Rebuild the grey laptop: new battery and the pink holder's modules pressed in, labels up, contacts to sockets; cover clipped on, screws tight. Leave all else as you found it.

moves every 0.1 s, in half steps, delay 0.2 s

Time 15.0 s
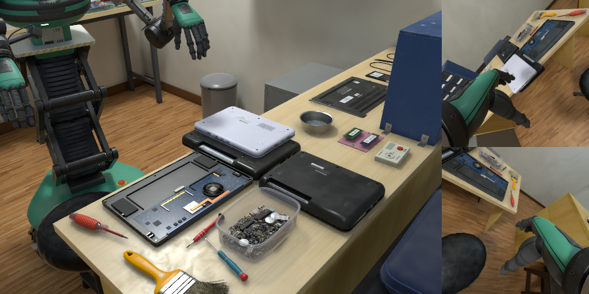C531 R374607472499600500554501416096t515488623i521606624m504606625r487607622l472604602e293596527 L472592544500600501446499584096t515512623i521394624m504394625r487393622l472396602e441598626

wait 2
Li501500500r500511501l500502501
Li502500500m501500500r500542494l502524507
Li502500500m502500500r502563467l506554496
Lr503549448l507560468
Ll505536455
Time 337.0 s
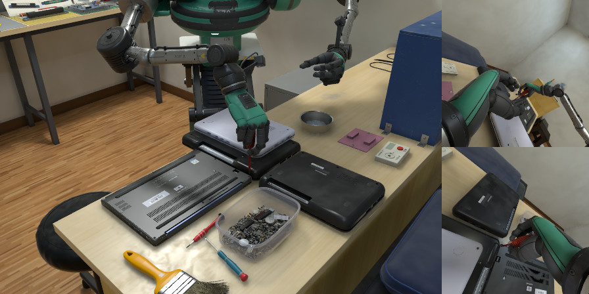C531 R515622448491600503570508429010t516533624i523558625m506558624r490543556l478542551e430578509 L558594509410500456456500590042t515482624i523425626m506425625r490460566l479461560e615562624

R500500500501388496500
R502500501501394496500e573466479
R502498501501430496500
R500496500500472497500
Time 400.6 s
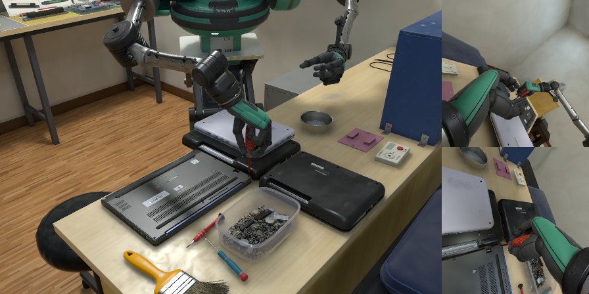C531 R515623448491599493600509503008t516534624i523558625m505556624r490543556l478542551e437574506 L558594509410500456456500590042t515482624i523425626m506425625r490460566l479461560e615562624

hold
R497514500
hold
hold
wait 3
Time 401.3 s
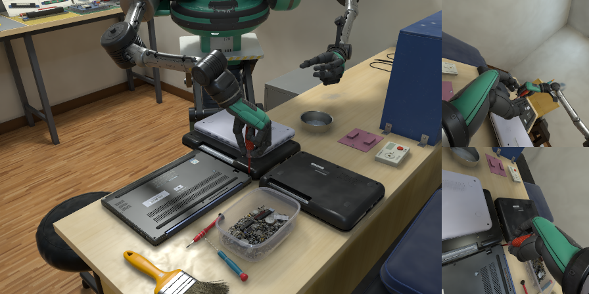C531 R515623448491599493600509497008t516534624i523558625m505556624r490543556l478542551e435575506 L558594509410500456456500590042t515482624i523425626m506425625r490460566l479461560e615562624

R497516500
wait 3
Rt500526489m501490495
R496514502
hold
R497516503
hold
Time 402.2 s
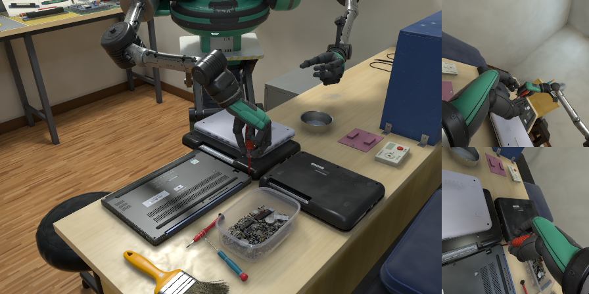C531 R515623448491599492600509496009t515534624i523558625m506556624r490543556l478542551e435575506 L558594509410500456456500590042t515482624i523425626m506425625r490460566l479461560e615562624

hold
hold
hold
hold
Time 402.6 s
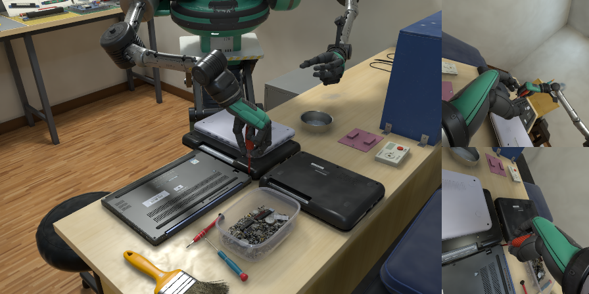C531 R515623448491599492600509496009t515533624i523558625m506556624r490543556l478542551e435575506 L558594509410500456456500590042t515482624i523425626m506425625r490460566l479461560e615562624

R497516503
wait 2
R497516503503502503500
R497516503503510503500
R496516502503518503500
R496516502503524500500
R497516503503524500500
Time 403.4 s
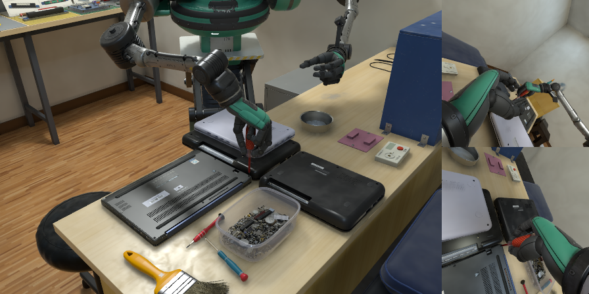C531 R515623448490599493599509494009t515533624i523558625m506556624r490543556l478542551e434575506 L558594509410500456456500590042t515482624i523425626m506425625r490460566l479461560e615562624

R497516503503524503500
R497516500503524503500
R497516500502526501500
R497516500502524501500
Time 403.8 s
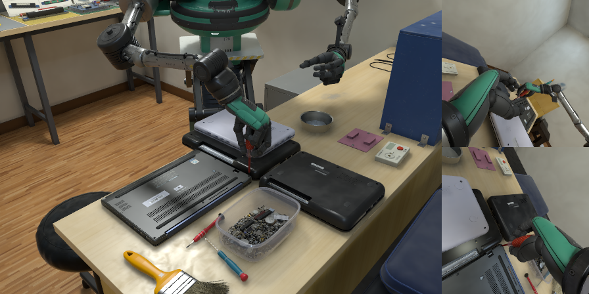C531 R515623448490599494597509477009t513533624i523558625m506557625r490543556l478542551e432576507 L558594509410500456456500590042t515482624i523425626m506425625r490460566l479461560e615562624

R496516502502514501500
Rt505526490i498487494
R496516499503502503500
hold
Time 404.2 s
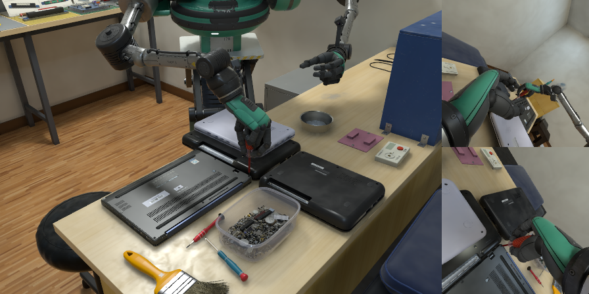C531 R515623448489599496593509463009t511533624i523557625m506558625r490543556l478542551e431577508 L558594509410500456456500590042t515482624i523425626m506425625r490460566l479461560e615562624

Rt507526489i498488495
R496516502502502501500
R497516500502510501500
R497516500502518501500
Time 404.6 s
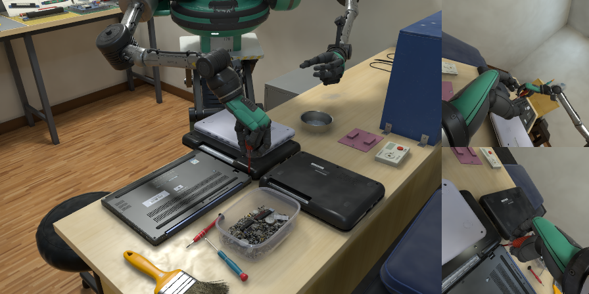C531 R515623448489599497592509463009t512533624i523556624m507558625r490543556l478542551e431576508 L558594509410500456456500590042t515482624i523425626m506425625r490460566l479461560e615562624

R497516500502524501500
R497516500502524501500t507527490
hold
hold
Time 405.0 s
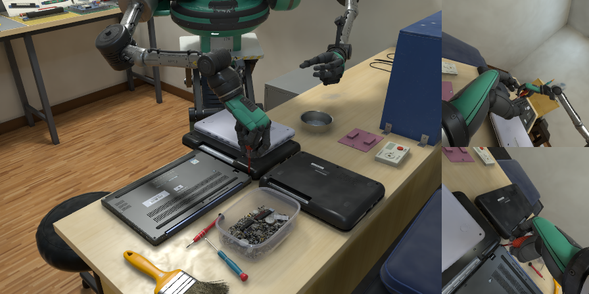C531 R515623448489599498588509453009t512533624i524556625m507558625r490543556l478542551e431577508 L558594509410500456456500590042t515482624i523425626m506425625r490460566l479461560e615562624

Rt508527489m499487494
hold
R497516500502502501500
R497516500502512501500
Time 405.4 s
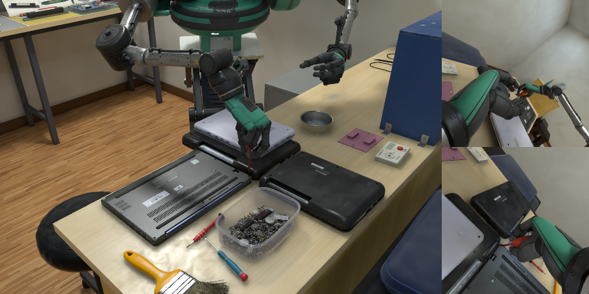C531 R515623448489599498585509447009t513533624i524556625m507558625r490543556l478542551e431577508 L558594509410500456456500590042t515482624i523425626m506425625r490460566l479461560e615562624

R499516502502520501500
R499516502502522501500
R499516502502522501500
R499516502502516501500
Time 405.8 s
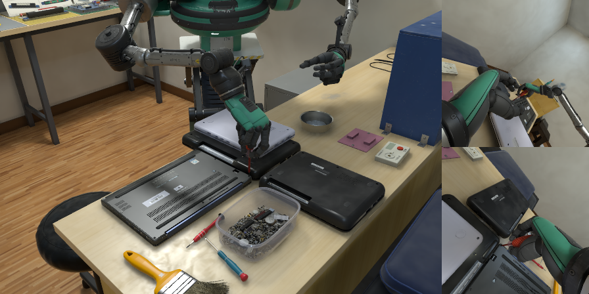C531 R515623448488599499580509441009t515533624i524557625m507557625r490543556l478542551e431577508 L558594509410500456456500590042t515482624i523425626m506425625r490460566l479461560e615562624

hold
hold
Rt507527489m498487494
R499516502502504501500
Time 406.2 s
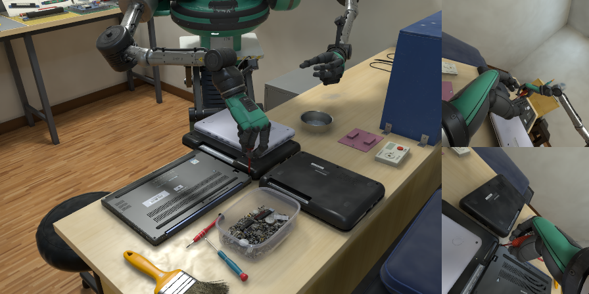C531 R515623448488599500574509433009t515533624i524557625m507557625r490543556l478542551e431578508 L558594509410500456456500590042t515482624i523425626m506425625r490460566l479461560e615562624

R497516500502508501500
R498516499502508501500m499490495
R500516500503508500500
hold
